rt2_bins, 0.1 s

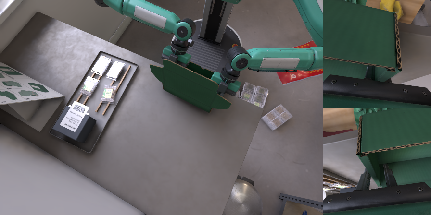R 611 -38 828, 59 -7 -80, 10 100 -1, 30. L 640 183 805, 58 -6 -81, 10 100 0, 9. Base. Camera 967 138 1588, -26 -19 -95, -41 91 -7

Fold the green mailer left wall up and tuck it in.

0 122 125 142 128 128 128 185 128 128 128 128 128 128 255 128 128 128
